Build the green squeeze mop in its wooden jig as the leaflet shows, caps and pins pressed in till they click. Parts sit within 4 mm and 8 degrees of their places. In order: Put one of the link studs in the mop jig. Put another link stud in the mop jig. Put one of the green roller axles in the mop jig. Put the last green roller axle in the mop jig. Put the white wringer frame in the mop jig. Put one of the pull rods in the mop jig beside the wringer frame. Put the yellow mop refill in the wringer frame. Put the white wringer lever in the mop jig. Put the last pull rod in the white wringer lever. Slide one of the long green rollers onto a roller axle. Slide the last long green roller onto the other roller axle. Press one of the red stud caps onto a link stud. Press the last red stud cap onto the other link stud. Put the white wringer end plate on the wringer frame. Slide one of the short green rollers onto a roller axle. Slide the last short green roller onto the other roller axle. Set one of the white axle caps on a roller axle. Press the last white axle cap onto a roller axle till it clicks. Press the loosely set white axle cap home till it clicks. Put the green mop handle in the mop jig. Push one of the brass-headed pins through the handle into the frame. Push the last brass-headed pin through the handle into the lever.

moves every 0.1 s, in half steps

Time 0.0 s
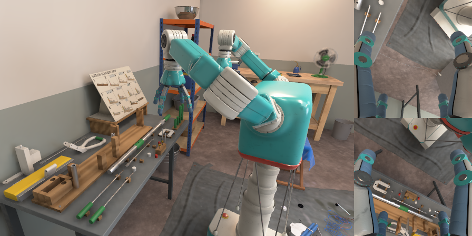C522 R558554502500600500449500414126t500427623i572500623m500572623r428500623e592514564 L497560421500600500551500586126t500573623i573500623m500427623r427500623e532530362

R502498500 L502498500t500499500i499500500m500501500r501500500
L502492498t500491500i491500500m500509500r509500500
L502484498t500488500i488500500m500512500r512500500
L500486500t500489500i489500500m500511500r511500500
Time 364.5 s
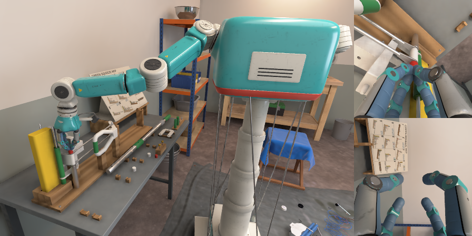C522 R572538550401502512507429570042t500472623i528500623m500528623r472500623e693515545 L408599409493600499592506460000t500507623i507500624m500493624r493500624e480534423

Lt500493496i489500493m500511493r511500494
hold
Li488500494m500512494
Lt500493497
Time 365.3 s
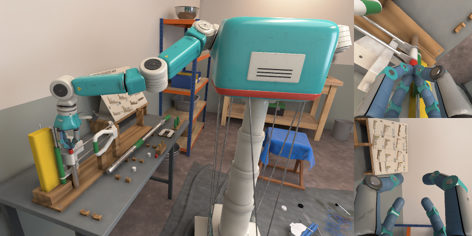C522 R571538550401502512507429570042t500472623i528500623m500528623r472500623e693515545 L409595409494600500592505461004t500509623i509500623m500492623r491500623e482533421

L534426502502506498500m500490500r491500500e540500473
L573478511505516497500e576520463
L602526519507522495500r497500501
L614546523509524496500
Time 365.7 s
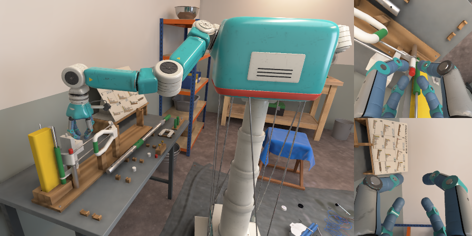C522 R571538550401502512507429570042t500472623i528500623m500528623r472500623e693515545 L423589412496600503588505452022t500518623i518500623m500483623r483500623e497536414

L611552527509524496500
L608556530509524496500
L605558538509524496500
L599558549509526496500
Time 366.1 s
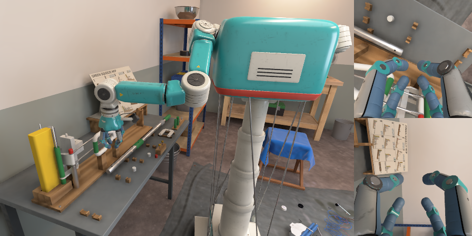C522 R571538550401502512507429570042t500472623i528500623m500528623r472500623e693515545 L447601419500600510578506437022t500518623i518500623m500482623r482500623e519543413

L588558565511526496500
L577558579511526498500
L563556591511524498500e543524522
L553554599511524498500e519506508
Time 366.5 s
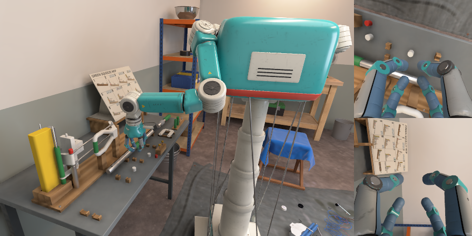C522 R571538550401502512507429570042t500472623i528500623m500528623r472500623e693515545 L465614437505598517564510424022t500518623i518500623m500482623r482500623e532549417

L545550596509522498500e502500500
L541544589509520498500e493506503
L534538579508516499500e495516513
L528532566506514499500e500524520
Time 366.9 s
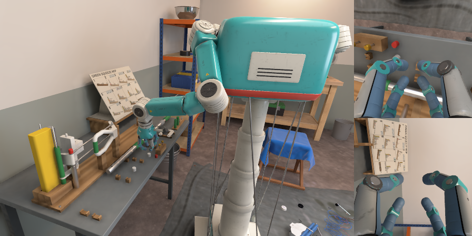C522 R571538550401502512507429570042t500472623i528500623m500528623r472500623e693515545 L474624457508597522552515416022t500518623i518500623m500482623r482500623e532549418

L523526551506512499500
L517520540506510501500
L510512524502506500500
hold
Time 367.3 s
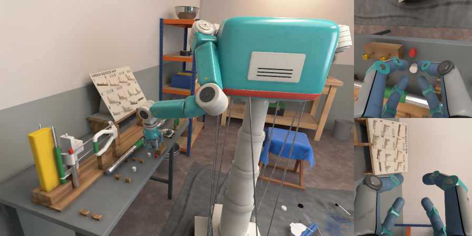C522 R571538550401502512507429570042t500472623i528500623m500528623r472500623e693515545 L479629467510596524546517413022t500518623i518500623m500482623r482500623e533553421

hold
L499498496
hold
hold
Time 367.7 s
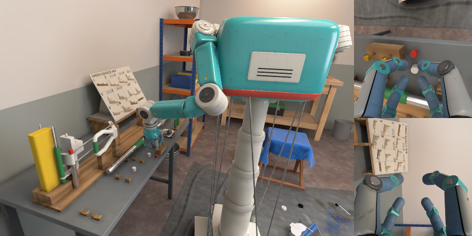C522 R571538550401502512507429570042t500472623i528500623m500528623r472500623e693515545 L479629467510596524545517413022t500518623i518500623m500482623r482500623e533553421

L504522503e493506505
L507544507
L506554509
L506554511
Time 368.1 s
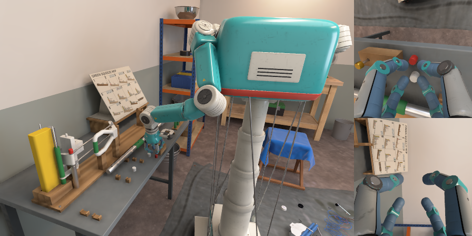C522 R571538550401502512507429570042t500472623i528500623m500528623r472500623e693515545 L480637468510596524546517413022t500518623i518500623m500482623r482500623e532555423

L504544511
L503532507
L502516502
L500504500
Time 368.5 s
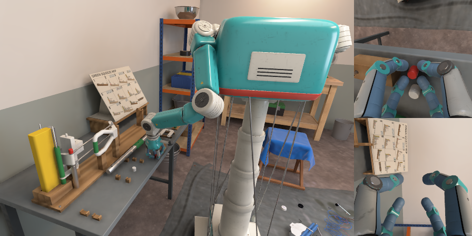C522 R571538550401502512507429570042t500472623i528500623m500528623r472500623e693515545 L481644470511596524545517413022t500518623i518500623m500482623r482500623e531558426

hold
hold
Lt500495500i495500500m500505500r505500500
hold
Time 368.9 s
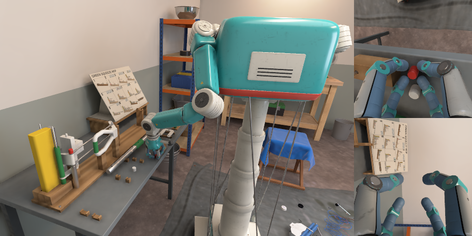C522 R571538550401502512507429570042t500472623i528500623m500528623r472500623e693515545 L481644470510596524545517413021t500517623i518500623m500483623r482500623e531558426

Lt500495500m500505500r505500500
Lt500495500i495500500m500506500r506500500
Lt500495500i495500500m500506500r506500500
Lt500500499i497500500m500501500r501500500
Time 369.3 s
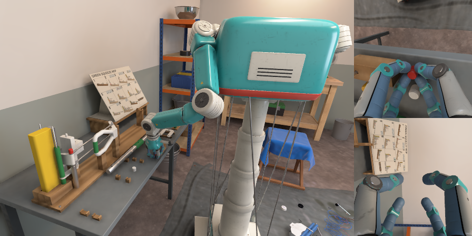C522 R571538550401502512507429570042t500472623i528500623m500528623r472500623e693515545 L481644470510596524545517413012t500512624i513500624m500487625r487500624e531558426

Lt500495497i493500496m500509495r508500496
Lt500491494i486500491m500516490r514500491
Lt500487493i482500489m500520488r519500488
Li484500490m500518489
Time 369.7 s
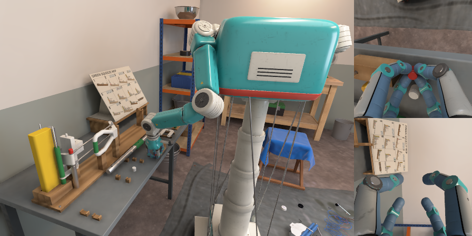C522 R571538550401502512507429570042t500472623i528500623m500528623r472500623e693515545 L481644470510596524545517413009t500511623i511500622m500489623r489500623e531558426

hold
hold
L497476493i485500491
L496450489
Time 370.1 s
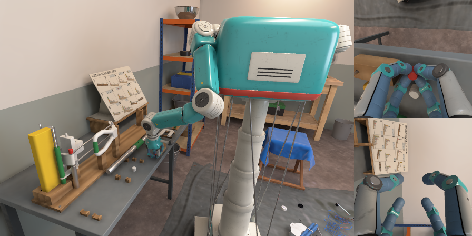C522 R571538550401502512507429570042t500472623i528500623m500528623r472500623e693515545 L481642470511596524545517412009t500511623i511500622m500489623r489500623e531558425

L492426488498500502500
L489408492496500501500
L485392495494500501500e495474475
L480382500491500502500e490486488
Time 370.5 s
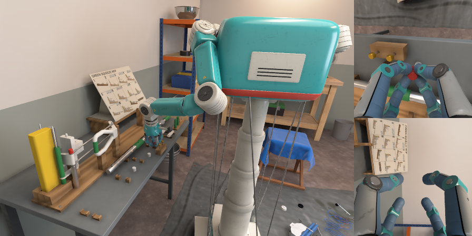C522 R571538550401502512507429570042t500472623i528500623m500528623r472500623e693515545 L478623469509597521545515412009t500511623i511500622m500489623r489500623e531551419

L467382502489500504500e467492490
L452390505487500504500e432486485
L427410511487500502500e395488495
L403434517487500502500
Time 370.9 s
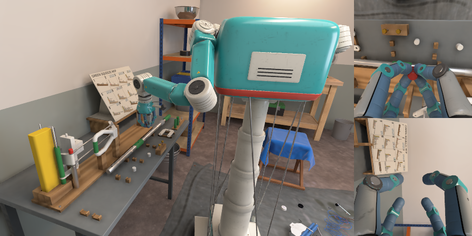C522 R571538550401502512507429570042t500472623i528500623m500528623r472500623e693515545 L467600470506599511545508411009t500511623i511500622m500489623r489500623e519548416

L389462520489500504500
L382482521489500504500
L391492519491500502500
L403496517493500503500
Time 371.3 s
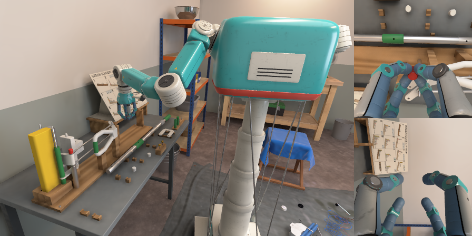C522 R571538550401502512507429570042t500472623i528500623m500528623r472500623e693515545 L443594474504600503545501411009t500511623i511500622m500489623r489500623e493546423

L418496513493500505500
L431496512493500505500e443498544
L446498508
L460498505498500502500
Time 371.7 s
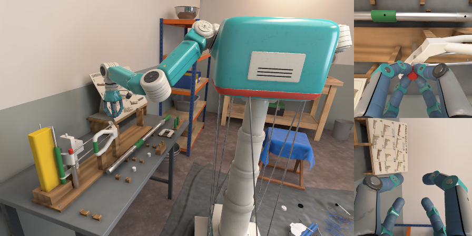C522 R571538550401502512507429570042t500472623i528500623m500528623r472500623e693515545 L427594477502600499545498411009t500511623i511500622m500489623r489500623e481545431

L479498502
hold
hold
hold
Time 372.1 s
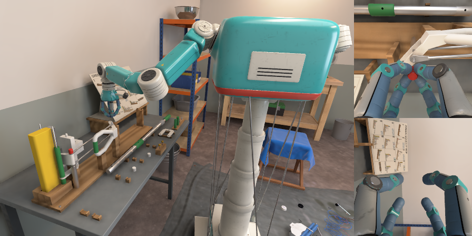C522 R571538550401502512507429570042t500472623i528500623m500528623r472500623e693515545 L425594478501600498545497411009t500511623i511500622m500489623r489500623e479544432

L499500496i485501492m499517490r518501489
hold
L500504498
L500508498
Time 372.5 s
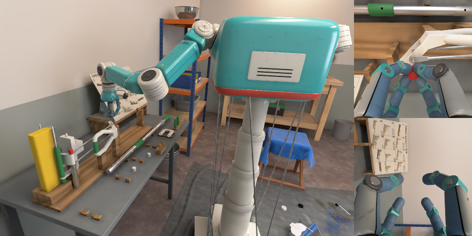C522 R571538550401502512507429570042t500472623i528500623m500528623r472500623e693515545 L425595478501600498545497411009t500511623i511500622m500489623r489500623e480544432

L498510498
L498510498
L500510498
L501510496
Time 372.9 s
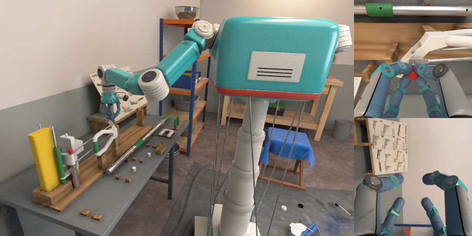C522 R571538550401502512507429570042t500472623i528500623m500528623r472500623e693515545 L425597477501600498545497411009t500511623i511500622m500489623r489500623e480545433

L501510496
L498510498
L498510498
L498510498
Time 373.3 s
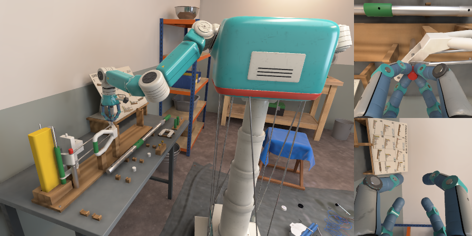C522 R571538550401502512507429570042t500472623i528500623m500528623r472500623e693515545 L425600477501600498545497411009t500511623i511500622m500489623r489500623e481546433

L498510498i485501492m499517490r518501489
L500510498i485501492m499517490r518501489
L500506498i485501492m499517490r518501489
Li485501492m499517490r518501489
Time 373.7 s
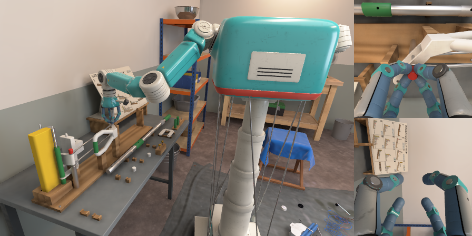C522 R571538550401502512507429570042t500472623i528500623m500528623r472500623e693515545 L425602477501600498545497411009t500511623i511500622m500489623r489500623e481547433

Li485501492m499517490r518501489
Li485501492m499517490r518501489
Li485501492m499517490r518501489
Li485501492m499517490r518501489
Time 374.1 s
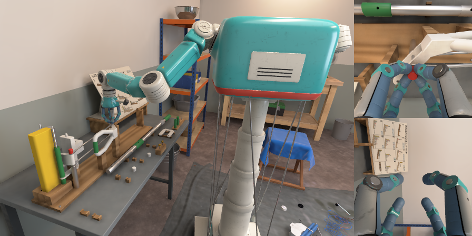C522 R571538550401502512507429570042t500472623i528500623m500528623r472500623e693515545 L425602477501600498545497411009t500511623i511500622m500489623r489500623e481547433

Li485502492m499517490r518501489
Li485502492m499517490r518501489
L500498498i485502492m499517490r518502489
Li485502492m499517490r518502489
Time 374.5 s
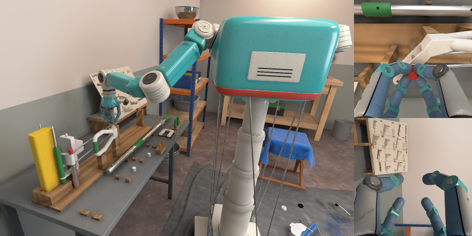C522 R571538550401502512507429570042t500472623i528500623m500528623r472500623e693515545 L425602477501600498545498411009t500511623i511500622m500489623r489500623e481547433

Li485502492m499517490r518502489
Li485502492m499517490r518502489
Lt500482488i477502484m499525482r526501481
L498504498t500473478i465501469m499537466r537501465
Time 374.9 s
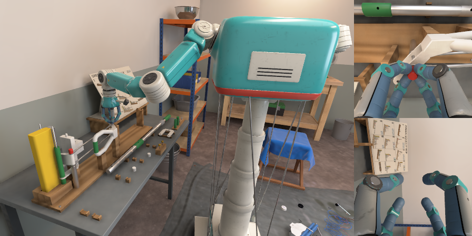C522 R571538550401502512507429570042t500472623i528500623m500528623r472500623e693515545 L425602477501600498545497411008t500511623i511500622m500489623r489500623e481547433

L498508498t500469473i461501461m500540458r540501457
L500510498t500470474i462501462r540501457
L500510498i462501463r540501458
L501514496i462501463r539501458
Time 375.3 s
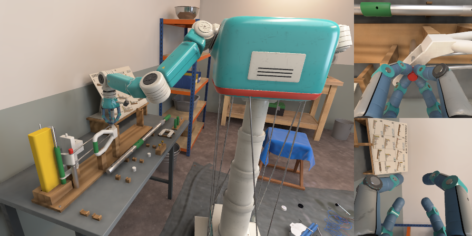C522 R571538550401502512507429570042t500472623i528500623m500528623r472500623e693515545 L425603477501600498545498411007t500510622i510500621m500490622r490500622e481547434

L499518496i462501463m499540460r539501458
L498522498498500498500
L500522498i462500461m500540459r539500459
L501522496
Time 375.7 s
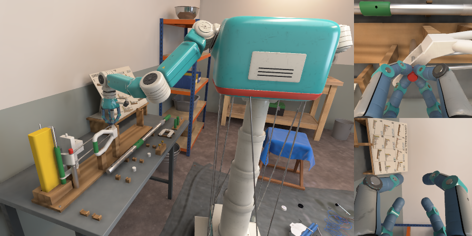C522 R572538550401502512507429570042t500472623i528500623m500528623r472500623e693516545 L425604478501600498545498411007t500509621i510500621m500490622r490500622e481547434

hold
hold
L501514496
L501508496
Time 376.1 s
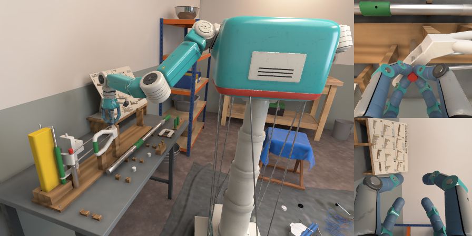C522 R572538550401502512507429570042t500472623i528500623m500528623r472500623e693516545 L425603477501600498545497411007t500509621i510500621m500490622r490500622e481547434

L501504496
L501498496
L501498496
hold
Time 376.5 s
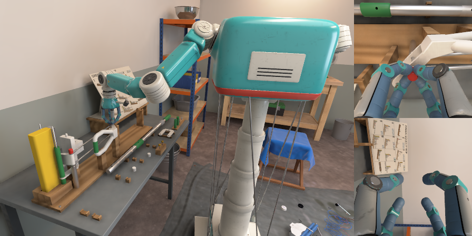C522 R571538550401502512507429570042t500472623i528500623m500528623r472500623e693515545 L425603477502600497545497411007t500510621i510500621m500490622r490500622e481547434

hold
Lt500483489i477500484m500525483r524500483
Lt500501500i499500500m500501500r501500500
Lt500501500i501500500m500499500r499500500
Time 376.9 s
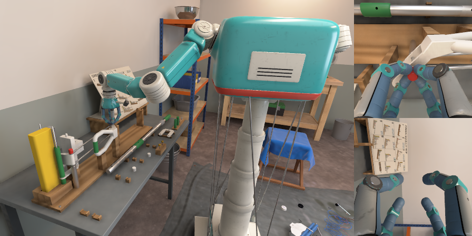C522 R571538550401502512507429570042t500472623i528500623m500528623r472500623e693515545 L425603477502600497545497411008t500511622i511500622m500489622r489500622e481547434

Lt500502500i502500500m500498500r498500500
Lt500503499i503500499m500497499r497500499
Lm500497499
Lt500503500i503500500
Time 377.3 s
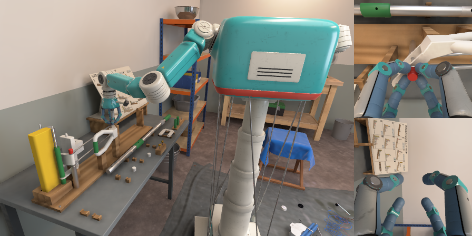C522 R571538550401502512507429570042t500472623i528500623m500528623r472500623e693515545 L425603477502600497545497411015t500514622i514500621m500486622r486500622e481547434

Lt500501500i501500500m500498500
Lt500502501i502500501m500498501r497500501
Lt500502501i502500501m500498501r497500501
Lt500503501i503500501m500498501r497500501
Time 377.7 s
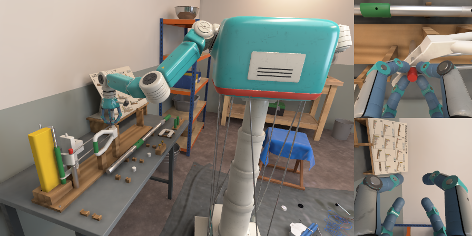C522 R571538550401502512507429570042t500472623i528500623m500528623r472500623e693515545 L425603477502600497545497411019t500516622i516500622m500483622r484500622e481547434

Lm500498501
Li502500501
L498488500
L498470500r499500500
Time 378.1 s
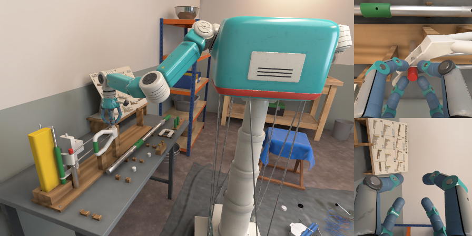C522 R571538550401502512507429570042t500472623i528500623m500528623r472500623e693515545 L425602477502600497545497411023t500518623i518500623m500482623r482500623e481547433

L499456504500496500500
L499452514500492502500
L496458520502490502500
L496466520502490500500
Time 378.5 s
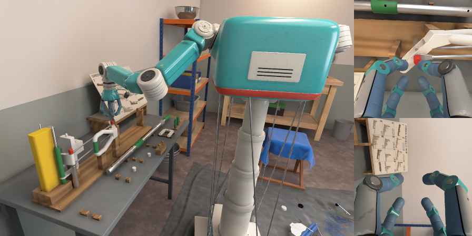C522 R571538550401502512507429570042t500472623i528500623m500528623r472500623e693515545 L424593480500600498549498413023t500518623i519500623m500482623r481500623e478544433

L497476514500492500500
hold
hold
hold
